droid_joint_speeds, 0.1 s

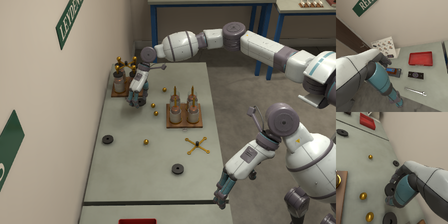R joints 114 93 -96 64 126 -55 -57, 562 -882 89, 0 0 -100, 96 27 0, 48, tips 21 23 153, 30 92 155, 6 91 154. L joints 112 16 -49 97 46 -113 55, 778 -31 401, -1 0 -100, -100 0 1, 119, tips 22 14 152, 30 -130 154, 6 -130 154. Torso joints 393. Base. Camera 1322 352 1243, -46 -60 -65, -79 62 -1

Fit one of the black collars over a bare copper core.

[0.49, 0.45, 0.00, 0.66, -0.49, -0.25, 0.47, 0.72, 0.000, 0.000, 0.000, 0.000, 0.000, 0.000, 0.000, 0.000, 0.000, 0.01, 0.00, 0.00, 0.00, 0.00, 0.00, 0.00, 0.00, 0.000, 0.000, 0.000, 0.000, 0.000, 0.000, 0.000, 0.000, 0.000, -0.002, 0.000, 0.000, 0.00]
